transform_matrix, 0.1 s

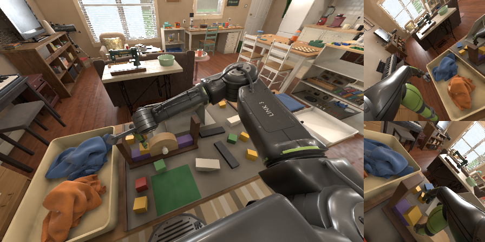R 470 37 930, 0 -1 -100, 95 32 -1, 62, tips 15 8 125, 24 85 125, 7 85 126, -10 40 66, -21 39 59. L 296 415 1195, 0 0 -100, -100 0 0, 96, tips 15 12 123, 23 -106 124, 6 -106 125, -10 -40 66, -21 -39 60. Base. Head -20 45. Camera 98 -25 1385, 66 -24 -71, -34 -94 0
right matrix: -0.325 0.946 -0.004 0.470 0.946 0.325 -0.006 0.037 -0.004 -0.006 -1.000 0.930; gripper: 0.062; thumb: 0.015 0.008 0.125; index: 0.024 0.085 0.125; middle: 0.007 0.085 0.126; ring: -0.010 0.040 0.066; little: -0.021 0.039 0.059
left matrix: -0.001 -1.000 -0.001 0.296 -1.000 0.001 -0.002 0.415 0.002 0.001 -1.000 1.195; gripper: 0.096; thumb: 0.015 0.012 0.123; index: 0.023 -0.106 0.124; middle: 0.006 -0.106 0.125; ring: -0.010 -0.040 0.066; little: -0.021 -0.039 0.060
base: 0.000 0.000 0.000
head: -0.349 0.785

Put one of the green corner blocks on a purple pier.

right matrix: -0.551 0.834 -0.010 0.463 0.834 0.551 0.003 0.032 0.008 -0.007 -1.000 0.941; middle: 0.007 0.086 0.126; ring: -0.010 0.040 0.065
left matrix: -0.001 -1.000 0.000 0.296 -1.000 0.001 -0.001 0.415 0.001 0.000 -1.000 1.195
